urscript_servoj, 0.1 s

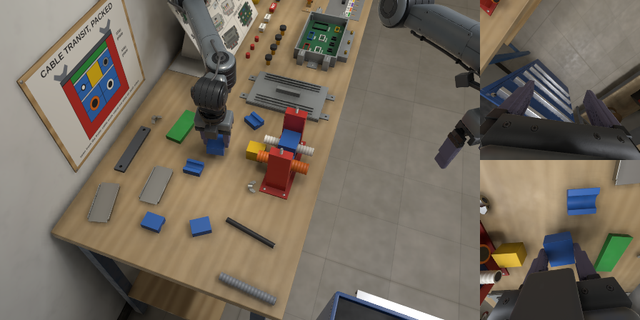R joints -21 0 -5 107 38 -93 -7, 268 -252 57, -12 5 -99, -43 -90 1, 50. L joints 37 -7 8 72 -31 -111 27, 610 197 276, 0 0 -100, 0 100 0, 94. Torso joints 746. Base. Camera 925 -366 894, -56 15 -81, 27 96 0
servoj([-0.3665, 0.0049, -0.0868, 1.8659, 0.6548, -1.6236, -0.1224]) # right
rq_move(120) # right
servoj([0.6478, -0.1270, 0.1460, 1.2548, -0.5475, -1.9395, 0.4762]) # left
rq_move(0) # left
set_torso([0.746])
set_base([0.000, 0.000, 0.0000])

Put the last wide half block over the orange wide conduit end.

servoj([-0.3172, 0.1293, -0.1930, 1.9388, 0.5609, -1.6987, -0.1759]) # right
rq_move(147) # right
set_base([0.000, 0.000, 0.0001])
